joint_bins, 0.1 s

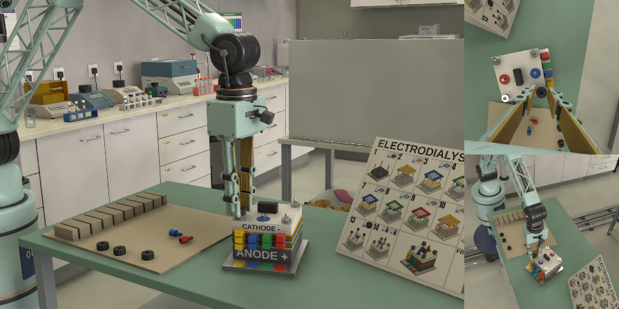R joints 20 38 85 0 57 7, 830 -291 997, 0 0 -100, -45 -89 0, 35. Torso joints 36. Base. Camera 1005 -1465 1397, -15 96 -23, 99 15 -3

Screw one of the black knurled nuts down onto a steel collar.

128 128 128 128 128 98 50 128 128 128 128
